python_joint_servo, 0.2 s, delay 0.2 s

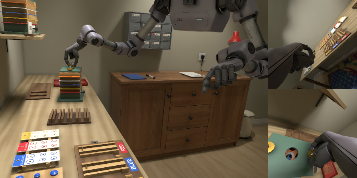R joints 12 31 95 1 -86 56, 499 -531 192, 1 1 -100, 55 -83 0, 21, tips 15 28 124, 22 64 124, 5 64 125, -12 42 57, -28 40 51. L joints -15 27 124 2 -48 3, 471 388 221, 43 30 -85, -90 25 -36, 0, tips 32 -78 94, 26 -110 121, 5 -40 64, -11 -38 59, -27 -36 54. Torso joints 613. Base. Camera 1123 659 396, -68 -69 -26, -72 69 5
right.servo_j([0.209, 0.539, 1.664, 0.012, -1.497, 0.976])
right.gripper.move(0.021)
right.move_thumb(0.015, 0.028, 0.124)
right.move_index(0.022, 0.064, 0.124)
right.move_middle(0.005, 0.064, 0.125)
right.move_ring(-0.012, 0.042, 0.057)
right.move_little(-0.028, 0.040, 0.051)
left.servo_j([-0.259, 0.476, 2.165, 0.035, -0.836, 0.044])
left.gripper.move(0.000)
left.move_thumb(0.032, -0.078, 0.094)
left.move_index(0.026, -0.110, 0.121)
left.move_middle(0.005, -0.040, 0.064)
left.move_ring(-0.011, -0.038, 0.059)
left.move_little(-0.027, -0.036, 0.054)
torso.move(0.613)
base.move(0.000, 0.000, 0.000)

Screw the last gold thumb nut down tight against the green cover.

right.servo_j([0.426, 0.374, 1.399, -0.310, -1.780, 1.413])
right.gripper.move(0.023)
right.move_thumb(0.015, 0.027, 0.124)
right.move_index(0.022, 0.065, 0.124)
right.move_middle(0.005, 0.065, 0.125)
right.move_ring(-0.012, 0.042, 0.058)
right.move_little(-0.028, 0.040, 0.052)
left.servo_j([-0.262, 0.480, 2.166, 0.038, -0.834, 0.048])
left.move_index(0.027, -0.110, 0.121)
left.move_middle(0.005, -0.040, 0.065)
